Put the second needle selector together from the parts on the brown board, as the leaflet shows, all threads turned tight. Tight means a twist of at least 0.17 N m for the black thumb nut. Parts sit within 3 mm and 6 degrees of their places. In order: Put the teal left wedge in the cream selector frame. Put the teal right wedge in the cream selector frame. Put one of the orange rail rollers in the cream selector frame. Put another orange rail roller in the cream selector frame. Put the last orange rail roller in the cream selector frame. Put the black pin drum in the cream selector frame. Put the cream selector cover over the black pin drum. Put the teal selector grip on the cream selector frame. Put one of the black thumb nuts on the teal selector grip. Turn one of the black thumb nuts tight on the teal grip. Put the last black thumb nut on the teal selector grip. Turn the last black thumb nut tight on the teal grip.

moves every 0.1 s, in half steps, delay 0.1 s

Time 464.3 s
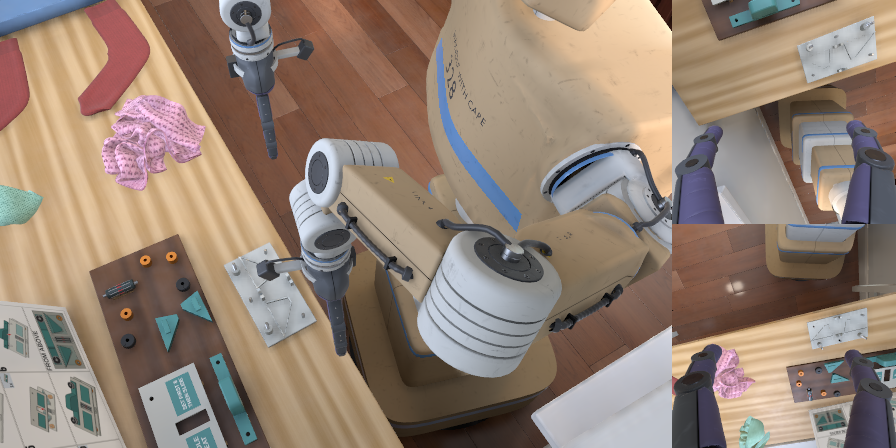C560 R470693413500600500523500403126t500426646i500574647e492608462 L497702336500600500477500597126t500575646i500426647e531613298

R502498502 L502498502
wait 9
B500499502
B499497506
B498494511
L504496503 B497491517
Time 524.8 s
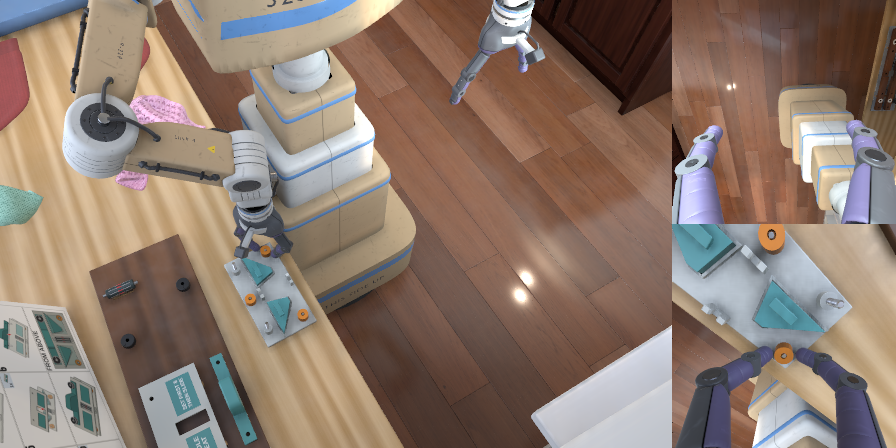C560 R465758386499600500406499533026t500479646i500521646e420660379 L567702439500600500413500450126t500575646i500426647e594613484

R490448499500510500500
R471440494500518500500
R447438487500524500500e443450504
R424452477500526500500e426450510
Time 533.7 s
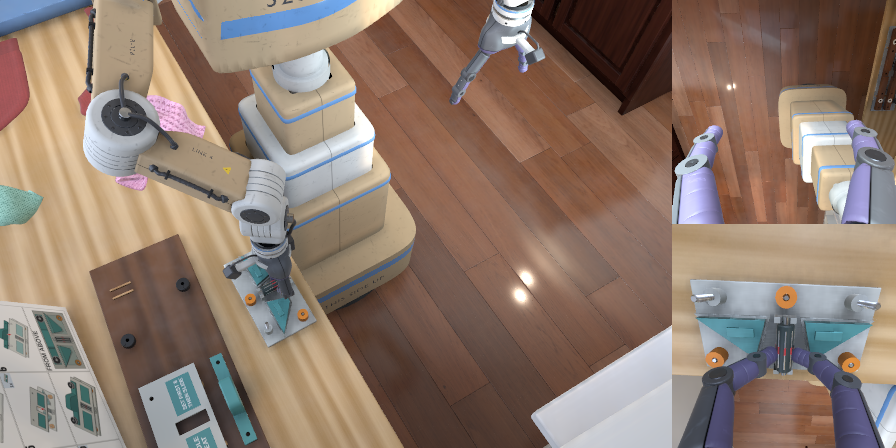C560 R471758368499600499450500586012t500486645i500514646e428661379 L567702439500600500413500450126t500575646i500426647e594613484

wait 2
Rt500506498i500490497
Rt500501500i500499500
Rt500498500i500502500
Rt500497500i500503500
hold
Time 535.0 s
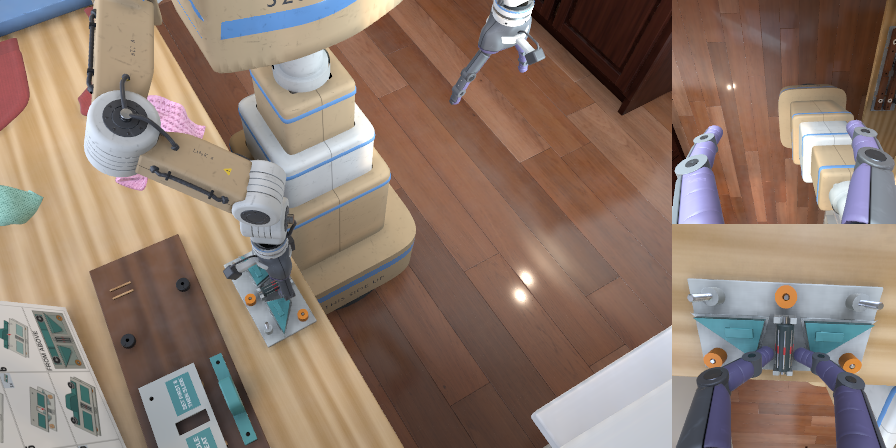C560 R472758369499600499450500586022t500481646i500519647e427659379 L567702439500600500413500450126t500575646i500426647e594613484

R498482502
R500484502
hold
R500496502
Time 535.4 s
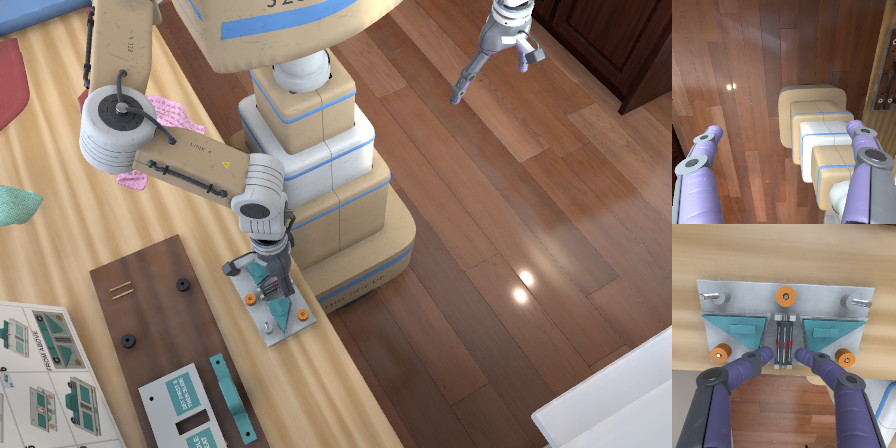C560 R472755368499600499450500586022t500481646i500519647e427658379 L567702439500600500413500450126t500575646i500426647e594613484

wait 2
R500494502t500488500i500512500
R500490502500502500500t500476500i500524500
R498486502500506500500t500467500i500534500
R498482502500510500500t500469500i500535500
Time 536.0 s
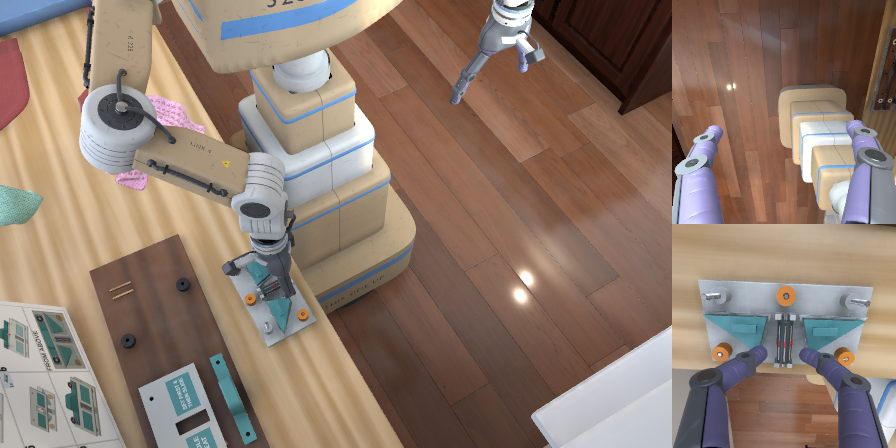C560 R472754368499600499450500587043t500469646i500528647e427657379 L567702439500600500413500450126t500575646i500426647e594613484

R496476499500514500500
R492472497500516500500t500487500i500513499
R487470494500520500500
R481470491500524500500
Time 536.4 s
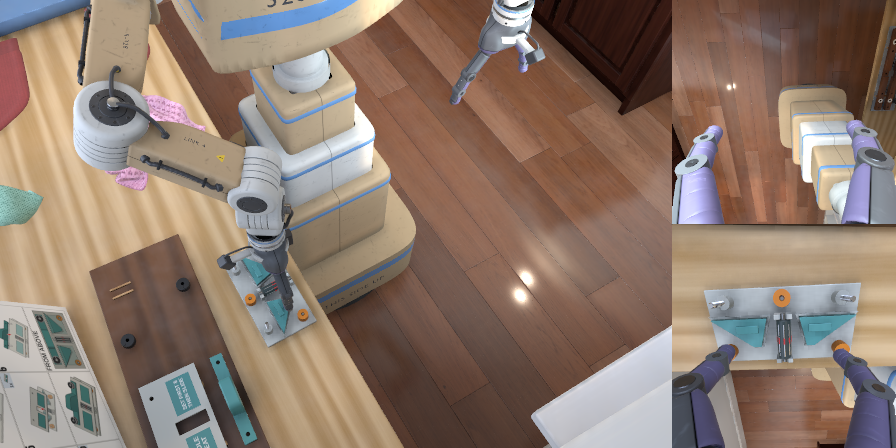C560 R471750368499600500459500591107t500438646i500562647e425655378 L567702439500600500413500450126t500575646i500426647e594613484

R472474484500528498500t500500499
R465482479502530498500
R457492476502534500500
R453498473500536500500
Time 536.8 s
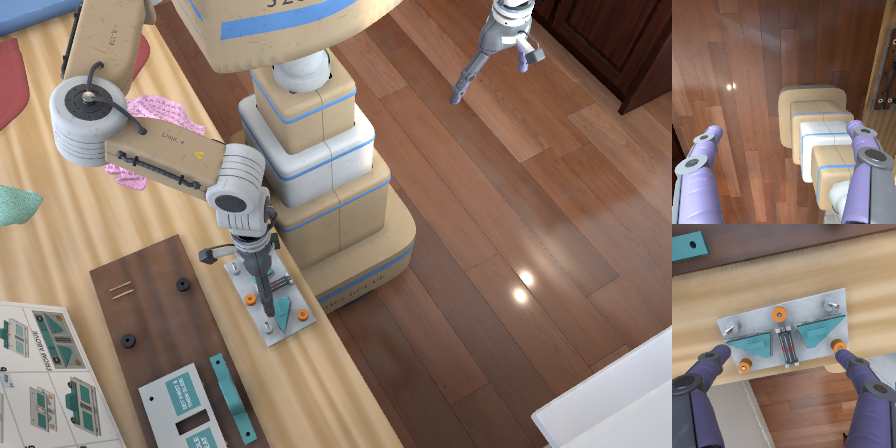C560 R464745363500600500481500598111t500436646i500563647e417653378 L567702439500600500413500450126t500575646i500426647e594613484

R452500471500538500500
R450500471500538500500
R452500471500538500500
R453500471500536500500
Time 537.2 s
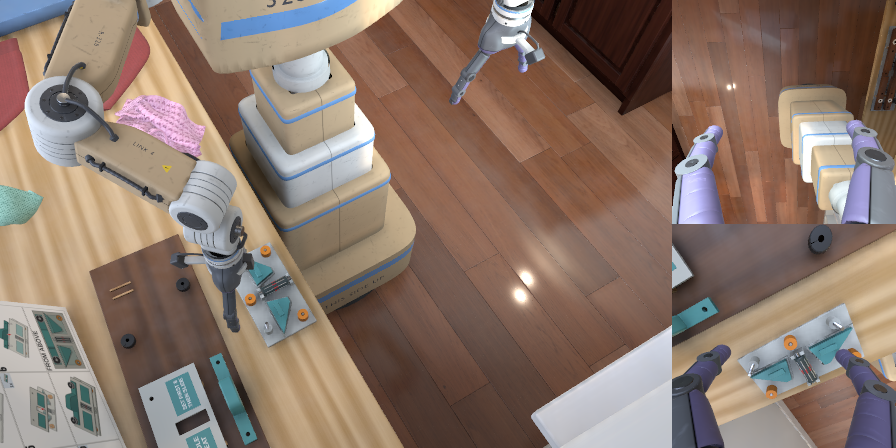C560 R453746357500600501510499600111t500436646i500563647e409654379 L567702439500600500413500450126t500575646i500426647e594613484

R455502474498534502500
R459500476498532502500
R465500479500528500500
R466500481500526500500
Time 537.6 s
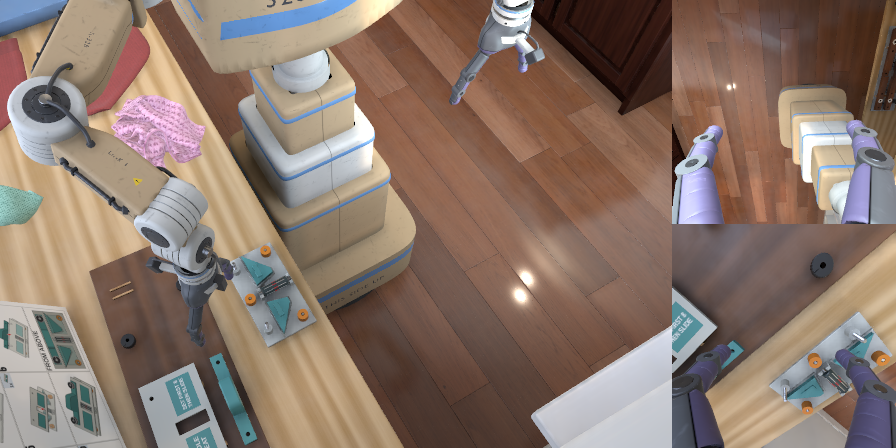C560 R444747350500600500535500594111t500436646i500563647e405655380 L567702439500600500413500450126t500575646i500426647e594613484

R474498486500522500500
R477498489498518500500
R481498489498514502500
R485496492500512502500
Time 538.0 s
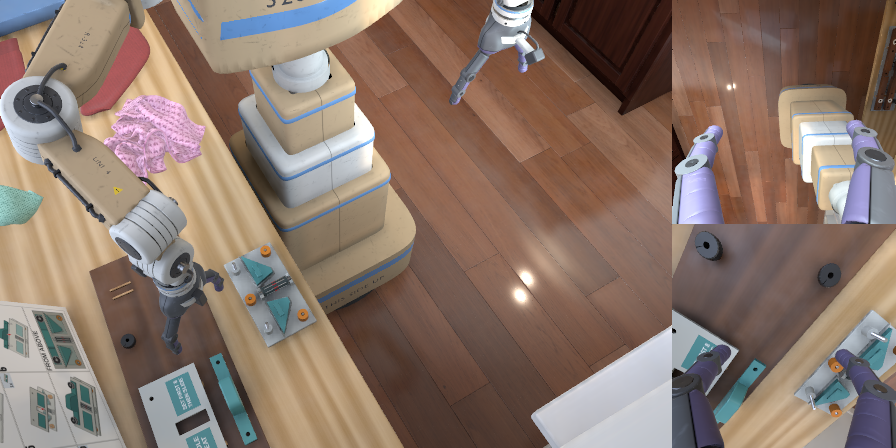C560 R438747347501600500549500587111t500436646i500563647e403656381 L567702439500600500413500450126t500575646i500426647e594613484

R490496497500508500500
R494498499500506500500
hold
hold
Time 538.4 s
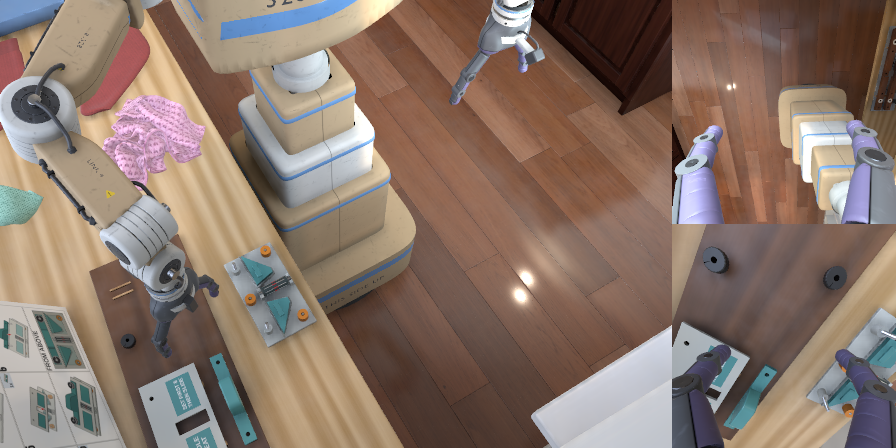C560 R436747345500600501554499584111t500436646i500563647e402656381 L567702439500600500413500450126t500575646i500426647e594613484

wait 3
R501496504
hold
hold
R502496502
hold
hold
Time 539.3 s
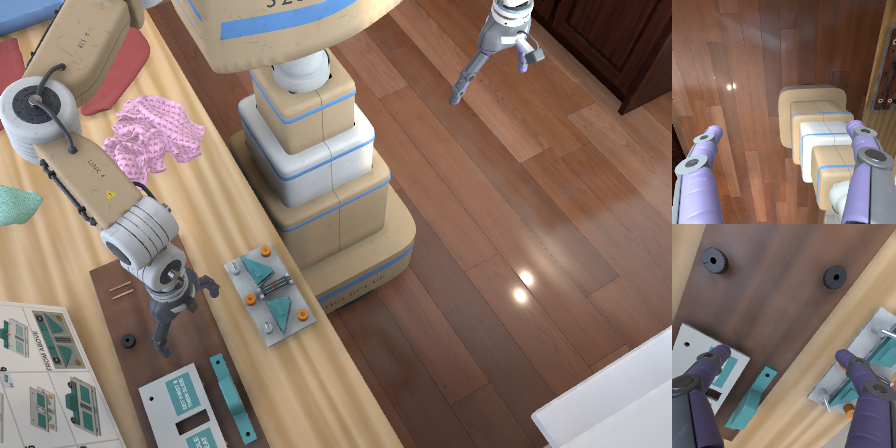C560 R436747346500600501554499584111t500436646i500563647e403656381 L567702439500600500413500450126t500575646i500426647e594613484

B505500500
B514500500
R502498500 B523499500
B530499500
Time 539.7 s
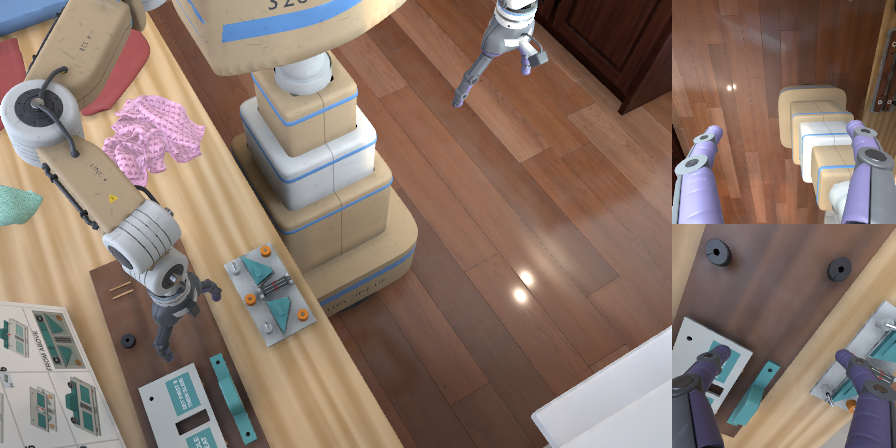C560 R439747341500600500554500584111t500436646i500563647e406656376 L570702435500600500413500450126t500575646i500426647e596614478

B534500500
B537500500
B536499500
B533499500
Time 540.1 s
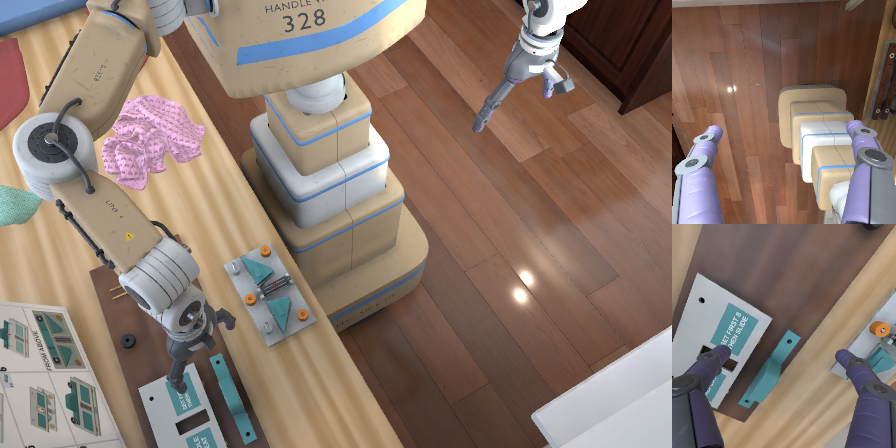C560 R446747327500600501554500584111t500436646i500563647e413656362 L577702421500600500413500450126t500575646i500426647e604613465

B526500500
B518500500
hold
hold
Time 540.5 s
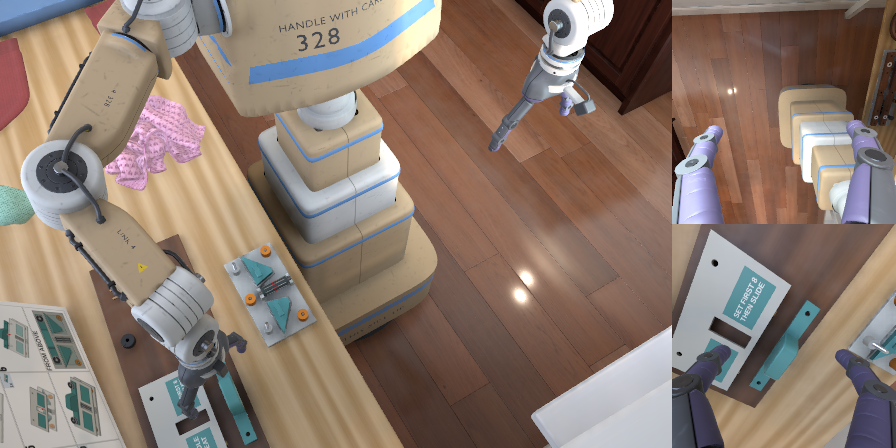C560 R450747320500600501554499584111t500436646i500563647e416656356 L581702414500600500413500450126t500575646i500426647e608613459

hold
hold
hold
hold
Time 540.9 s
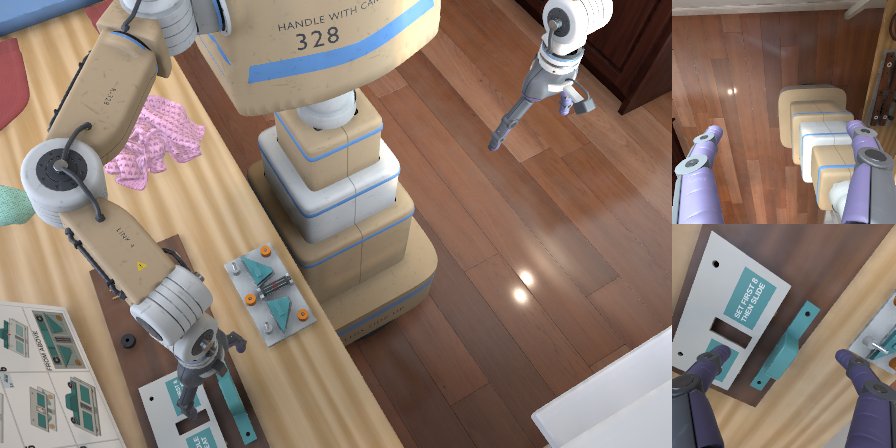C560 R450747320500600501554500584111t500436646i500563647e416656356 L581702414500600500413500450126t500575646i500426647e608613458

hold
hold
R494494497500506500500
R488492488500512500500
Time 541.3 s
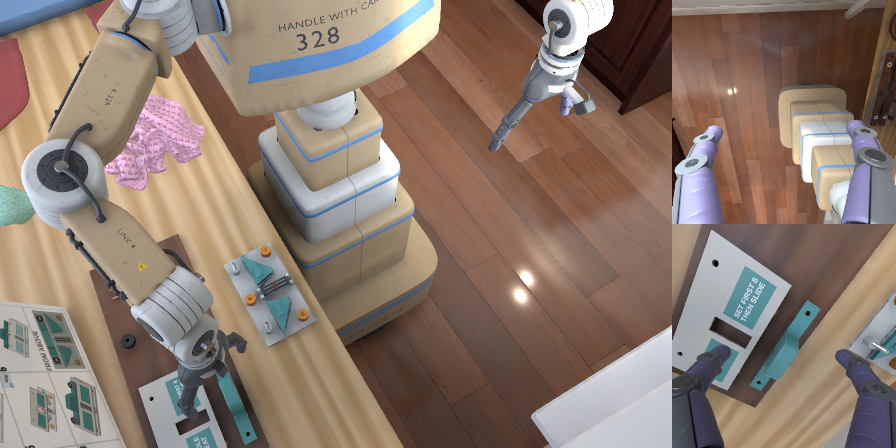C560 R450747320500600501555499584111t500436646i500563647e417656356 L581702414500600500413500450126t500575646i500426647e608613458

R477486477500522500500
R466482467498532500500e509490495
R456478455498542500500e517484494
R451480449498546502500e531496492
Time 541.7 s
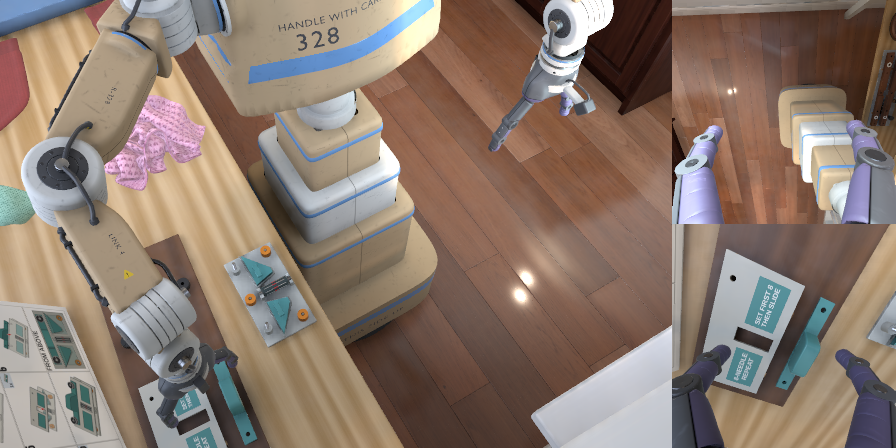C560 R442744312501600501573499568111t500436646i500563647e418654355 L581702414500600500413500450126t500575646i500426647e608613458

R461500458498544502500
R473524474500536502500
R486528488500522502500
R498518500498510500500
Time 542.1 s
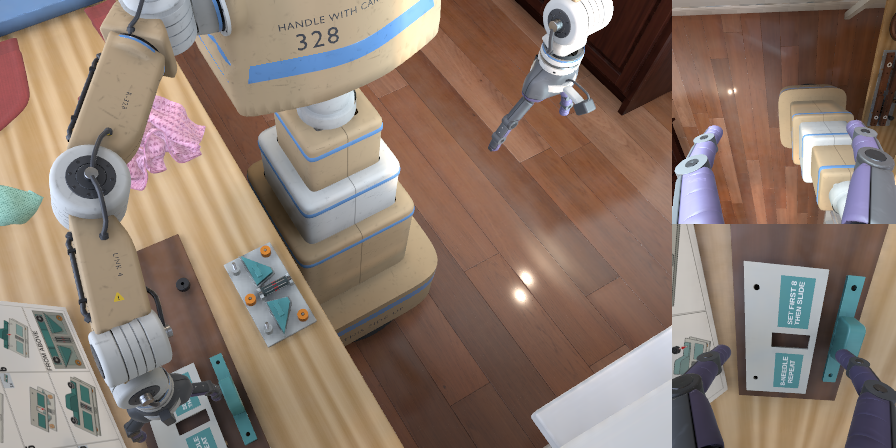C560 R436747305500600501588500548111t500436646i500563647e424657354 L581702414500600500413500450126t500575646i500426647e608613458

R501508506
R499500506
hold
hold
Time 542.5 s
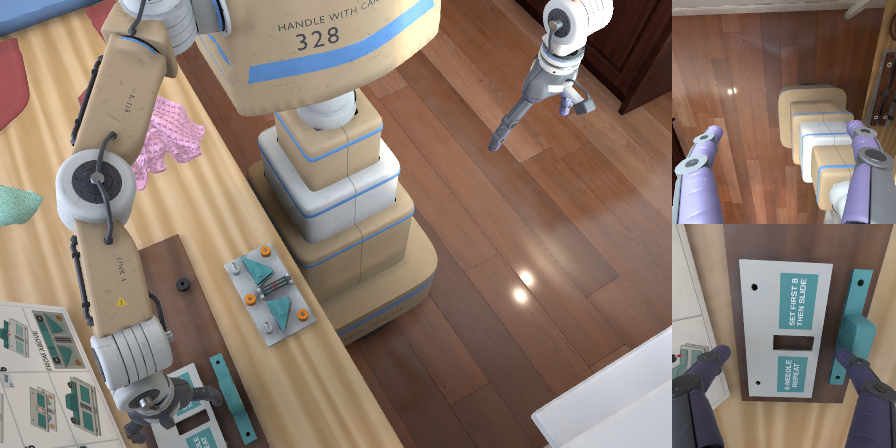C560 R436749305500600500589500546111t500436646i500563647e425659354 L581702414500600500413500450126t500575646i500426647e608613458

R502504502
R502512502
R502520502
R500524502
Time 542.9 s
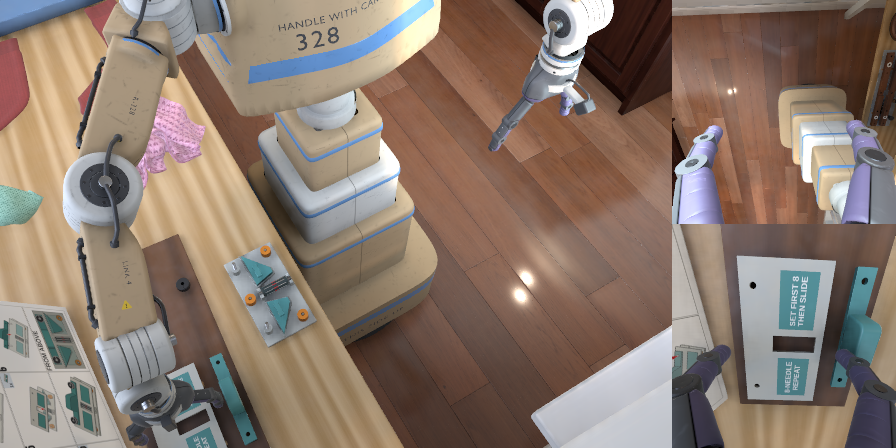C560 R436752305500600500589499546111t500436646i500563647e426660354 L581702414500600500413500450126t500575646i500426647e608613458

R499524504
R499520504
R501514504
R501508504
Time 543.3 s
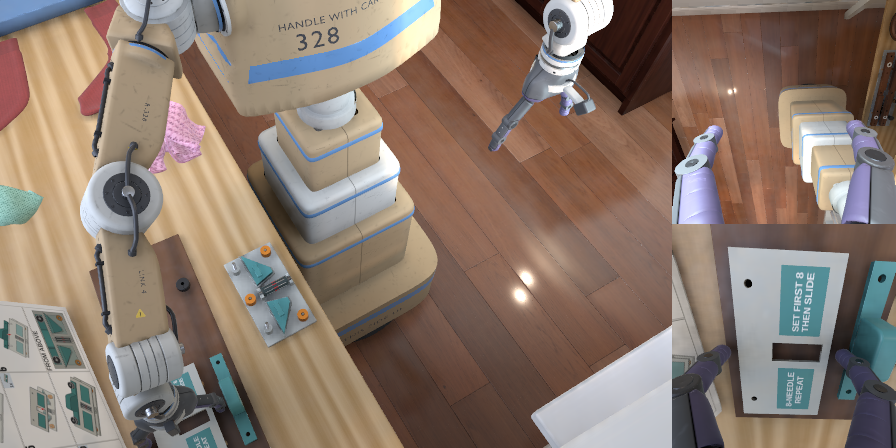C560 R436758304500600500589500546111t500436646i500563647e431665354 L581702414500600500413500450126t500575646i500426647e608613458

hold
hold
R499496506
hold
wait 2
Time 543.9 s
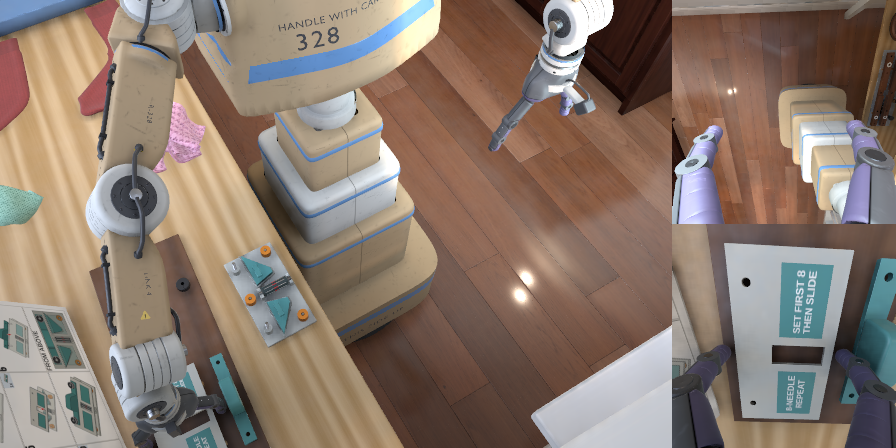C560 R436759304500600500589500546111t500436646i500563647e432666354 L581702414500600500413500450126t500575646i500426647e608613458

hold
R501494508
hold
hold
hold
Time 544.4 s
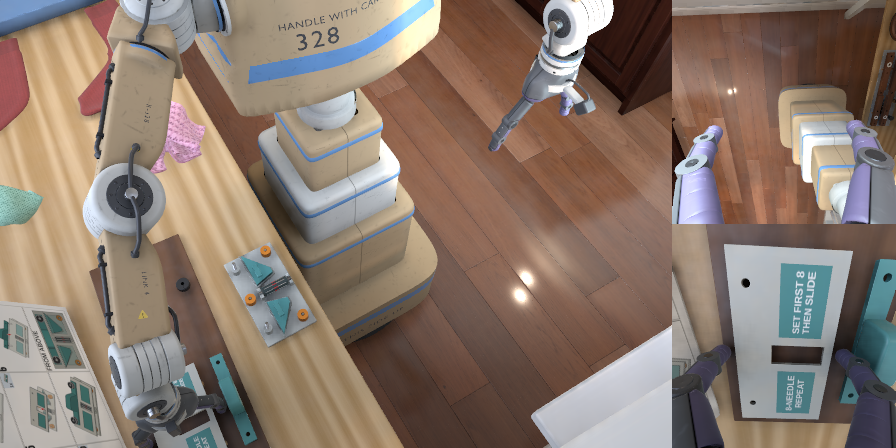C560 R436759304500600500589500546111t500436646i500563647e431666354 L581702414500600500413500450126t500575646i500426647e608613458

Rt500506501i500496500
hold
Rt500505500i500496500
Ri500496500
Ri500495500
Rt500502500
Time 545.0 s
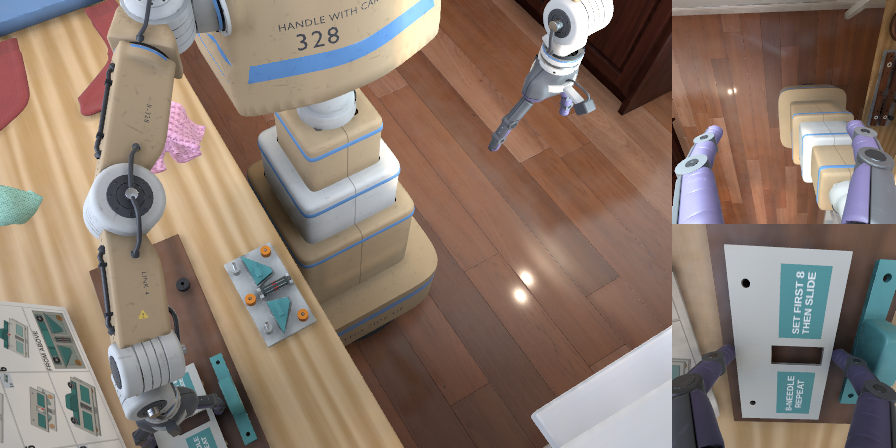C560 R436759304500600500589500546099t500442646i500557647e431666354 L581702414500600500413500450126t500575646i500426647e608613458

Rt500503500i500495500
Rt500499500i500499500
Rt500508501i500486501
Rt500518501i500472500
R499494506t500526500i500463497
R499488506
R499480506t500527499i500463496
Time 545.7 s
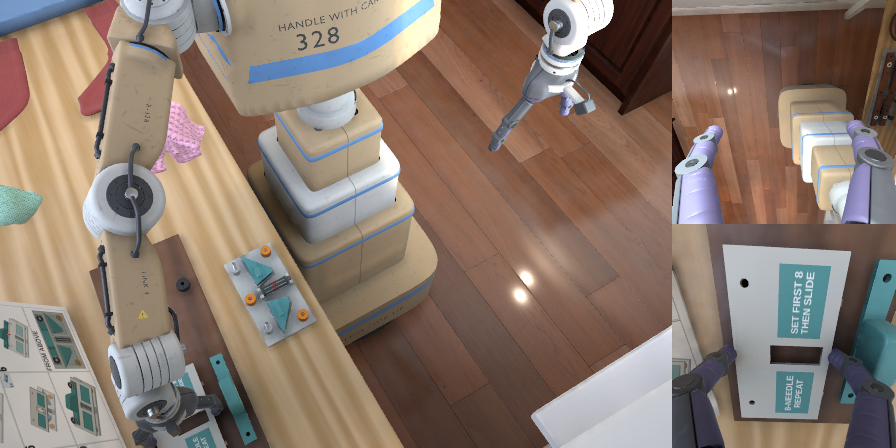C560 R436758304500600500589500546094t500443646i500554647e431665354 L581702414500600500413500450126t500575646i500426647e608613458

R495466507
R490454511t500526499
R483442518
R486440526500498500500
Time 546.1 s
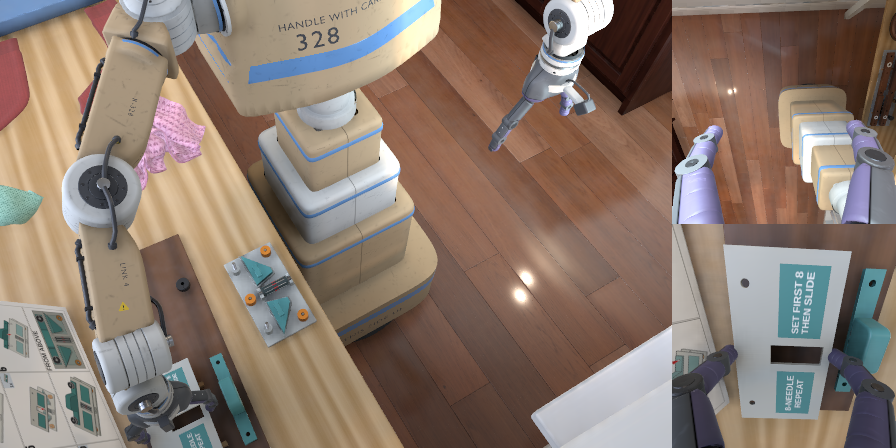C560 R434750305500600500589500546094t500444646i500554647e422659355 L581702414500600500413500450126t500575646i500426647e608613458

R521452539e458466508
R560470551e486470500
R572484550502498500500e508480497
R570492546e519490495
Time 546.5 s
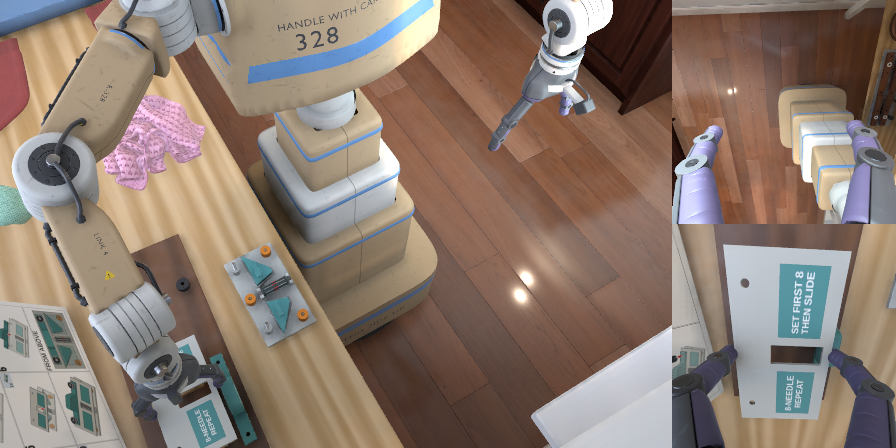C560 R441743313500600499588500547094t500444646i500554647e415653356 L581702414500600500413500450126t500575646i500426647e608613458

R558496536
R544496530
R531496523
R520496515
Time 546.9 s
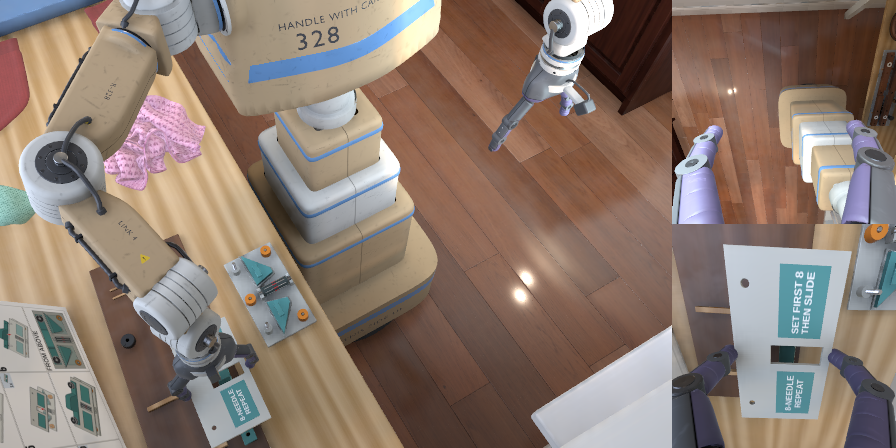C560 R453743320500600500588500547094t500444646i500554647e418652355 L581702414500600500413500450126t500575646i500426647e608613458

R509496507
R503496505500498500500
hold
hold
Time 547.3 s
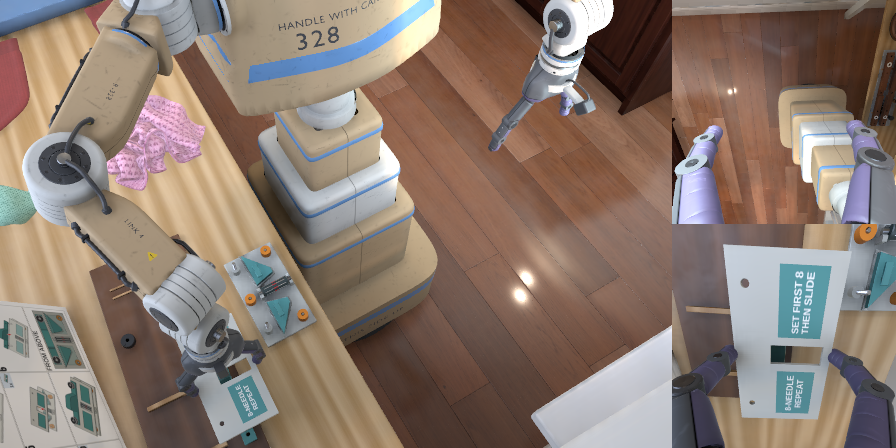C560 R454743321500600500588500548094t500444646i500554647e418652355 L581702414500600500413500450126t500575646i500426647e608613458

hold
R500496502
R500496500
R500496500
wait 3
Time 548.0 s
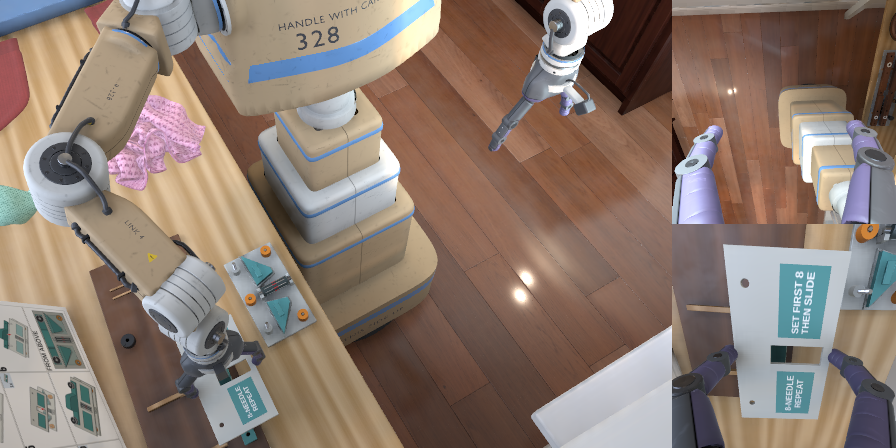C560 R454743320500600500588500548094t500444646i500554647e419652355 L581702414500600500413500450126t500575646i500426647e608613458

B491500500
B476500500
B462500499
B454500499
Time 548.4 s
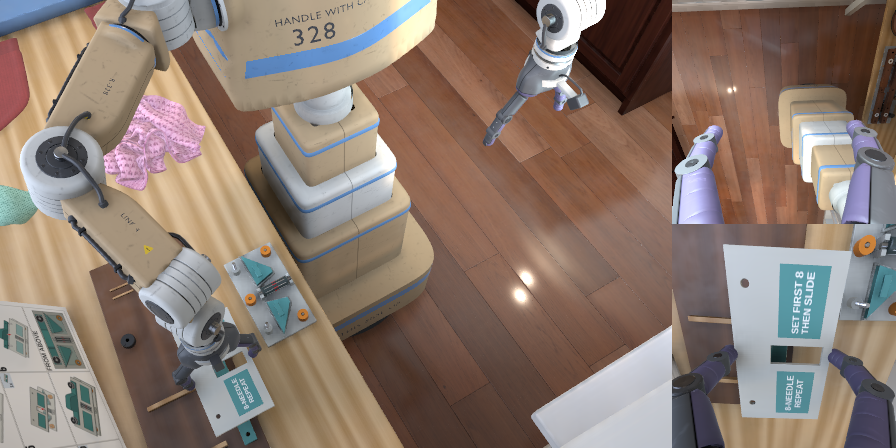C560 R449743329500600500588500548094t500444646i500554647e413652364 L576702422500600500413500450126t500575646i500426647e603613467

B451500500
B454500500
B467500499
B483500499
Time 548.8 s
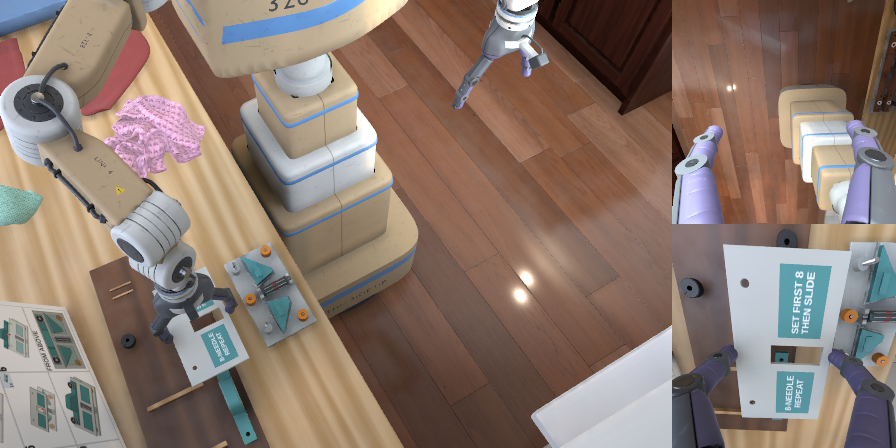C560 R439742346500600500588500548094t500444646i500554647e405652379 L567701439500600500413500450126t500575646i500426647e594613482

hold
hold
hold
hold
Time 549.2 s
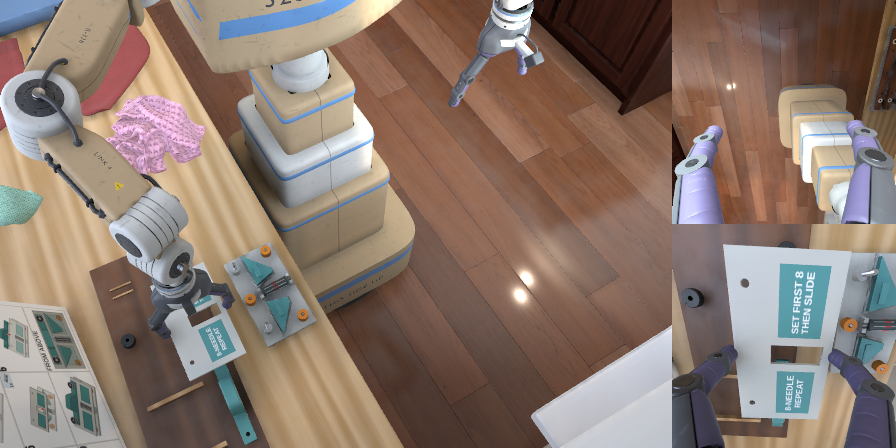C560 R440743345500600500588500548094t500444646i500554647e405652380 L567702438500600501413500450126t500575646i500426647e593614483

hold
hold
hold
R507496507
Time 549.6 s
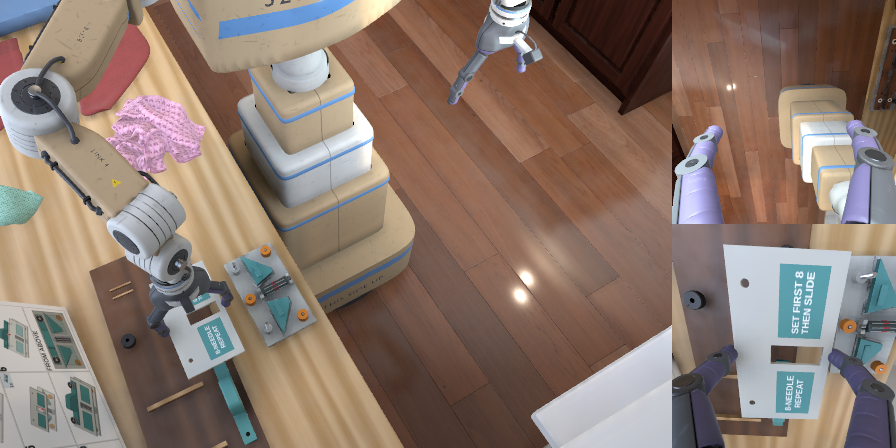C560 R439743346500600500588500548094t500444646i500554647e404652381 L566702439500600500413500450126t500575646i500426647e593613483

R516494514
R529494522e519490497
R540496532500498500500e525490493
R555496542
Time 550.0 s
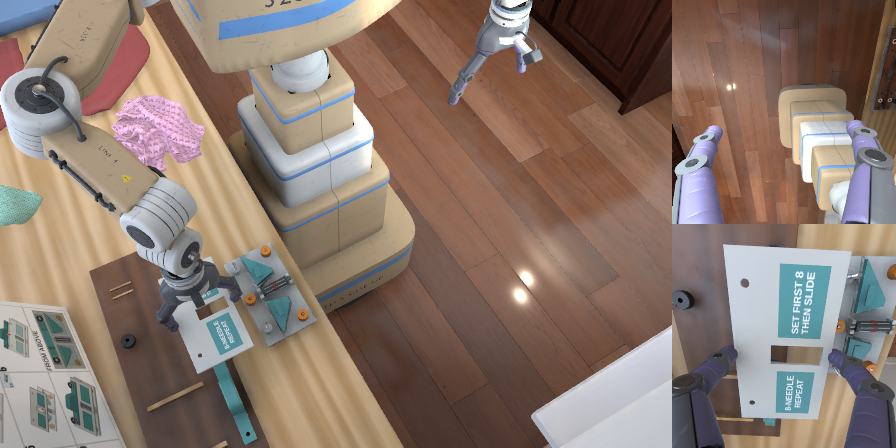C560 R445743350500600500588500548094t500444646i500554647e406651380 L566702439500600500413500450126t500575646i500426647e593613483

R568496548500498500500
R577496553500498500500e556494492
R583496560e564490493
R579498557500498500500e563500497
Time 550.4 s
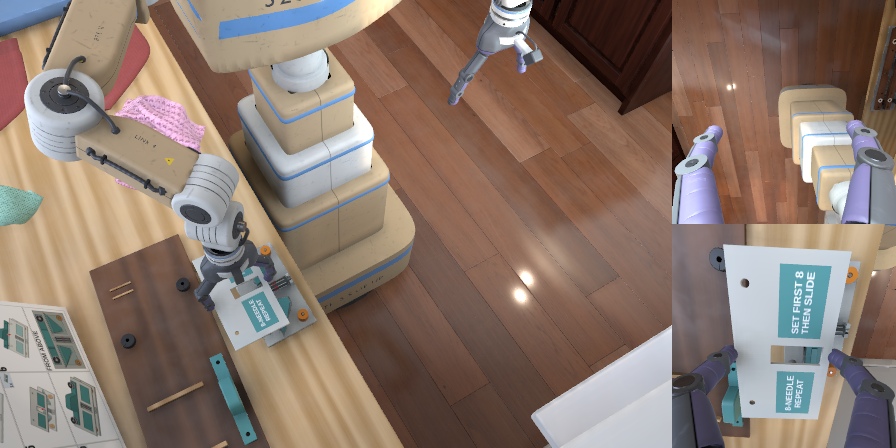C560 R462743361500600500587501549094t500444646i500554647e417650379 L567702439500600500413500450126t500575646i500426647e593613483

R570504550e563506499
R551514537502498498500e548514501
R537524527
R518526517500498498500
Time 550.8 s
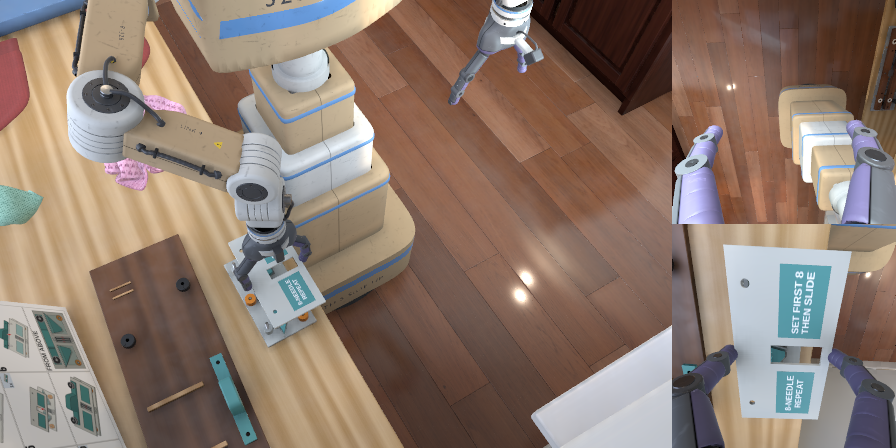C560 R474746369500600500586500550094t500444646i500554647e427652379 L567702439500600500413500450126t500575646i500426647e593613483

R505520507
hold
hold
hold
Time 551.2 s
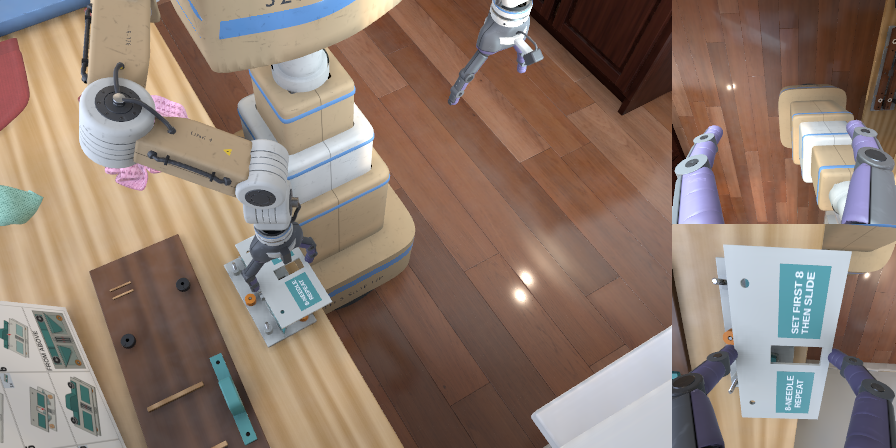C560 R474749370500600500586500551094t500444646i500554647e428654379 L567702439500600500413500450126t500575646i500426647e593613483

hold
hold
R498498502
hold
hold
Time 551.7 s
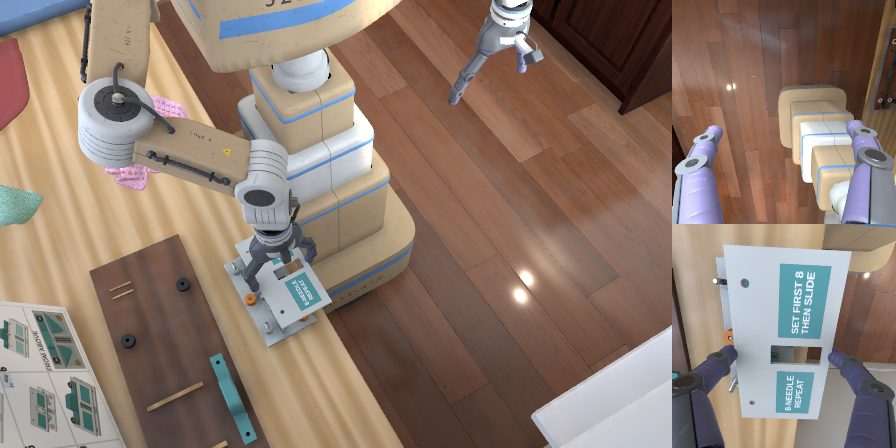C560 R474749370500600500586500551094t500444646i500554647e427654379 L567702439500600500413500450126t500575646i500426647e593613483

hold
R483498494
R468500485500502502500
R466502483
R473502488
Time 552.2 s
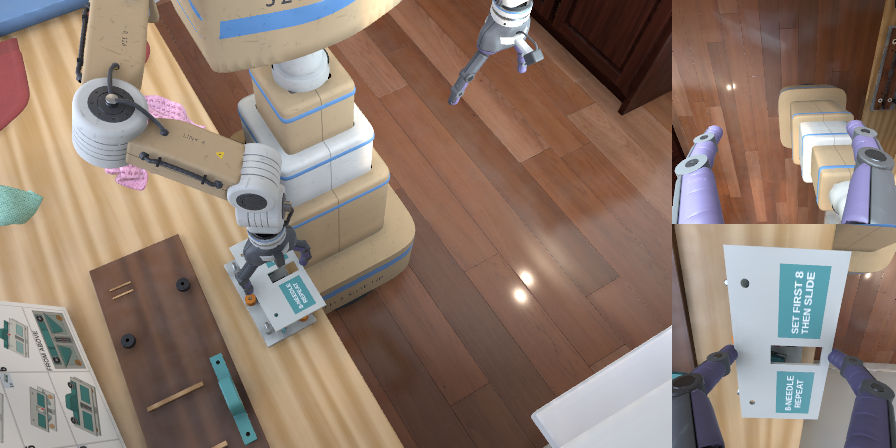C560 R471750368500600500586500550094t500444646i500554647e425654379 L567702439500600500413500450126t500575646i500426647e593613483

R485502494
R496502499
R500504502
R499506504
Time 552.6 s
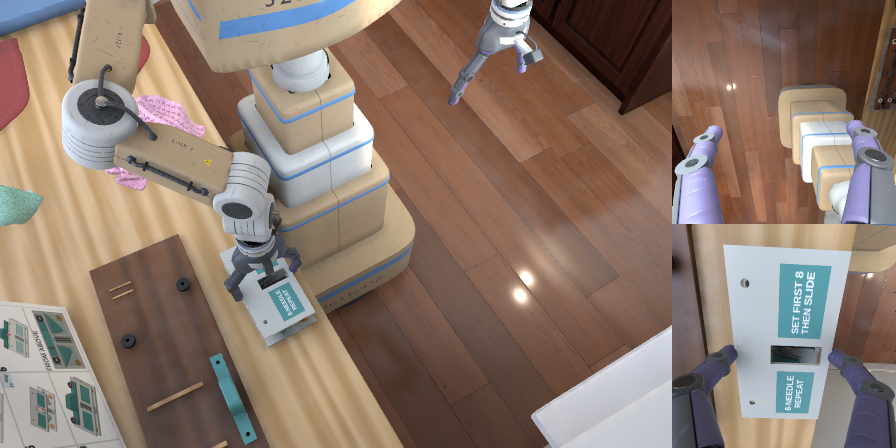C560 R467751366500600500587500550094t500444646i500554647e422655378 L567702439500600500413500450126t500575646i500426647e593613483

R499512504
R500516502
R500516502
R500514502
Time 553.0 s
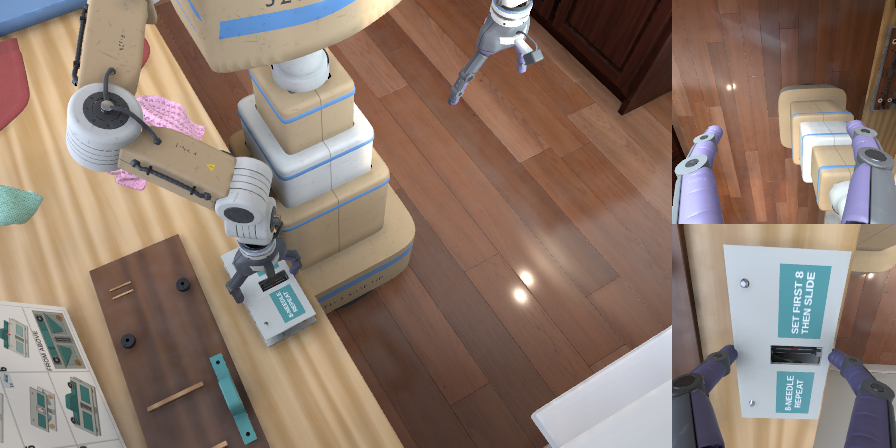C560 R467755366499600500587500550094t500444646i500554647e423658379 L567702439500600500413500450126t500575646i500426647e593613483

R498512502
R498506502
R500502502
hold
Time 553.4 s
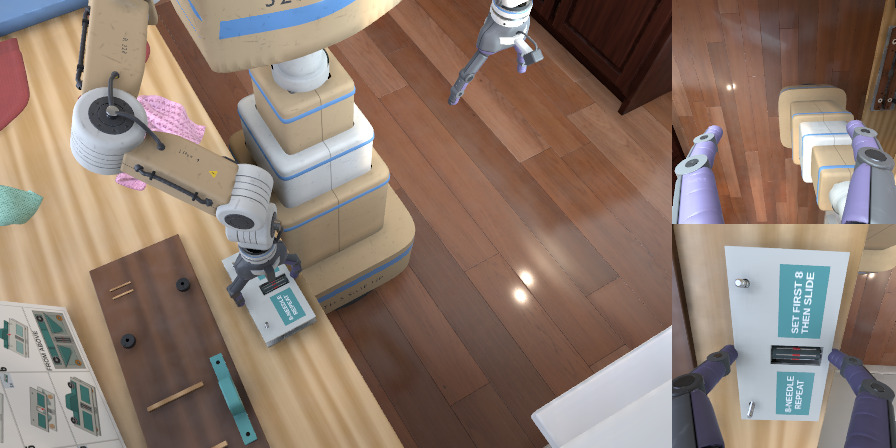C560 R467757366499600500587500550094t500444646i500554647e424659379 L567702439500600500413500450126t500575646i500426647e593613483

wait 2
Rt500513501i500481500
Rt500501500i500500501
Rt500498500i500502500
Rt500496500i500504500
Rt500494500i500505500
Rt500496500i500505500
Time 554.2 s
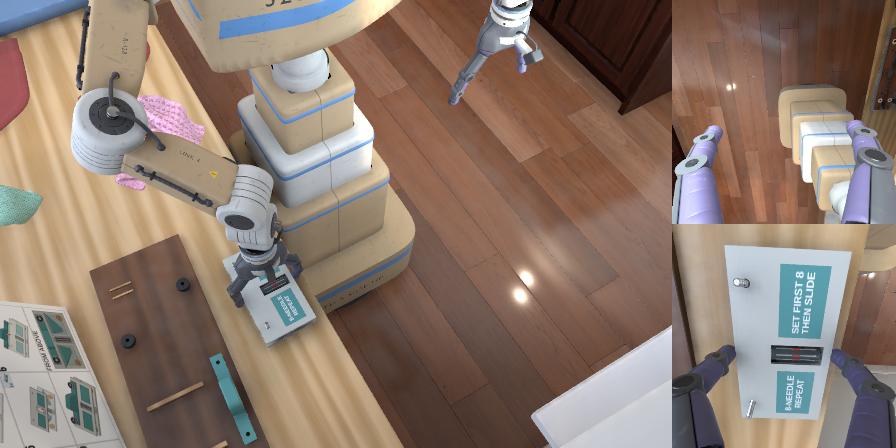C560 R467758366500600500587500550101t500440646i500557647e424659379 L567702439500600500413500450126t500575646i500426647e593613483

Rt500499500i500503500
hold
R500492502
R500486502
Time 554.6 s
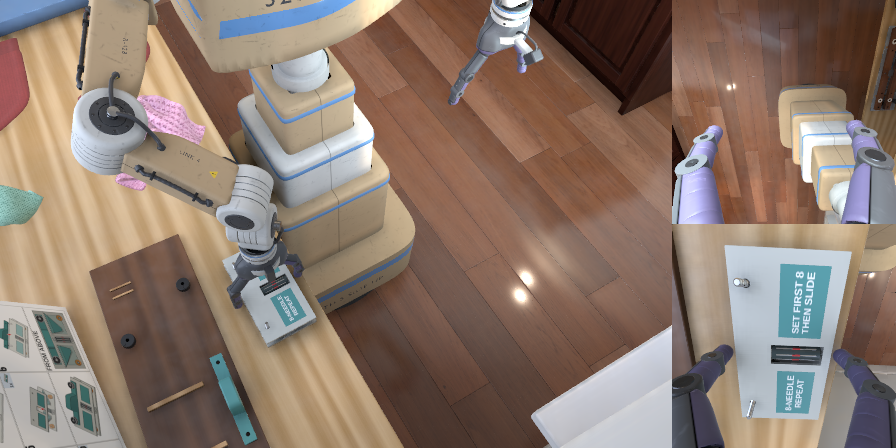C560 R467757366499600500587500550107t500438646i500561647e424659379 L567702439500600500413500450126t500575646i500426647e593613483

R500482502
R499482504
R498484502
hold
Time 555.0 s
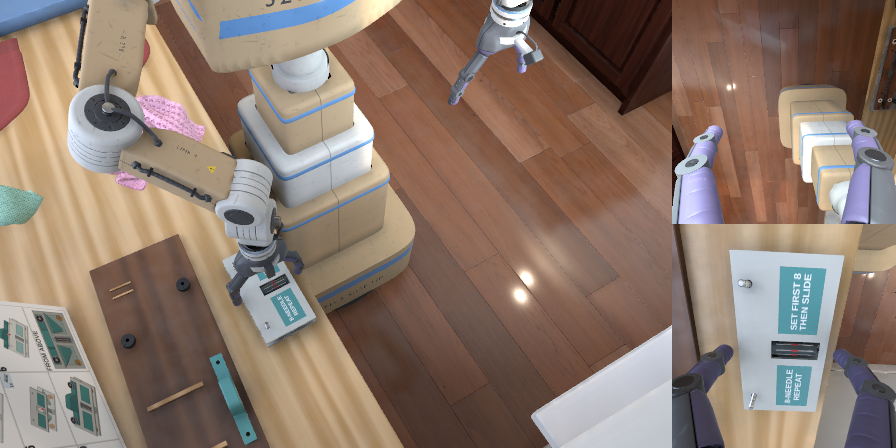C560 R467754366499600500587500550107t500438646i500561647e423657379 L567702439500600500413500450126t500575646i500426647e593613483

R500496502
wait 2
R500494502t500513500i500490500
R500490502
R498484502i500490499
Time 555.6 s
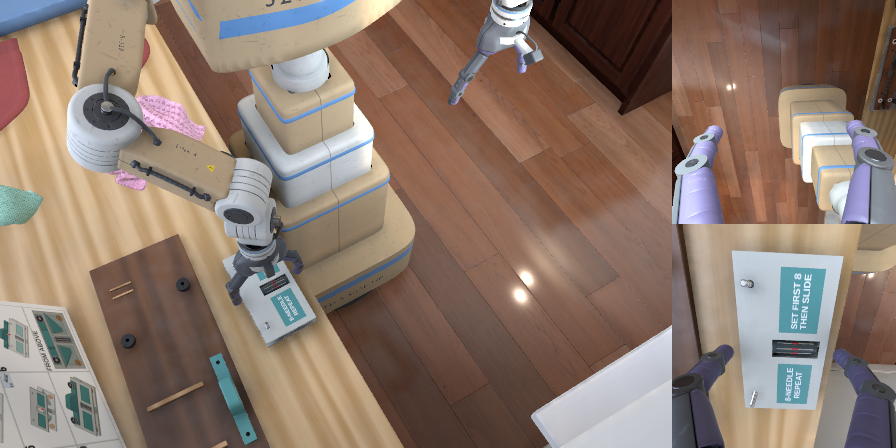C560 R467754366499600500587500550095t500445646i500556647e423657379 L567702439500600500413500450126t500575646i500426647e593613483

R498476502t500505499i500490499
R498470500t500503500i500489500
R496466497t500504500i500488500
R489462492500502500500t500506500i500488500
